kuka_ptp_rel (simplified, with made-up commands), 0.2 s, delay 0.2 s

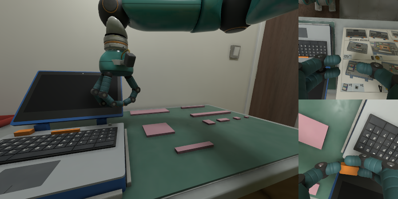R joints 117 43 -78 96 98 -88 -37, 479 -12 94, 0 0 -100, -44 90 0, 14, tips 0 -20 129, 12 2 128, -12 21 131. L joints 108 103 -52 119 118 -108 -42, 371 342 250, 0 1 -100, 1 100 1, 24, tips 0 22 129, 12 -20 131, -12 -20 130. Torso joints 402. Base. Camera 188 -24 165, 95 -25 -18, -25 -97 0

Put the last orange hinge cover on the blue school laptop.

R: PTP_REL {A1 -1.17, A2 -1.82, A3 -0.92, A4 -1.58, A5 -1.21, A6 1.32, A7 3.95}
R: GRIP(0.0)
R: SET_middle({middle_x 0.0, middle_y -1.3, middle_z -0.2})
L: PTP_REL {A1 -0.52, A2 0.02, A3 -0.35, A4 0.22, A5 -0.24, A6 0.54, A7 -0.14}
L: GRIP(24.3)
SET_torso({t1 2.5})
